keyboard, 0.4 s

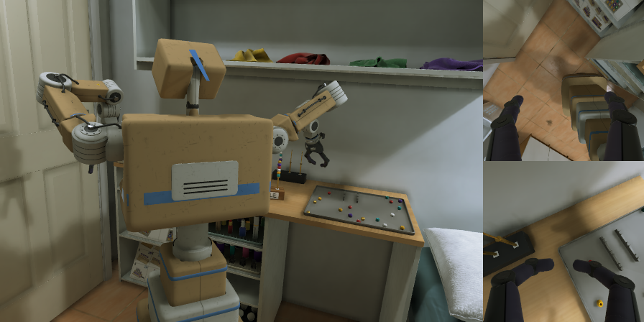R 390 396 1523, 36 87 35, 66 3 -75, 26, tips 0 -22 130, 0 21 131. L -494 385 1252, 0 100 0, 91 0 41, 126, tips 0 75 146, 0 -74 147. Base. Camera 521, 1 25 97, 100 -5 0

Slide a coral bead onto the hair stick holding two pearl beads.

R> d44 f58 s47 k1 e22
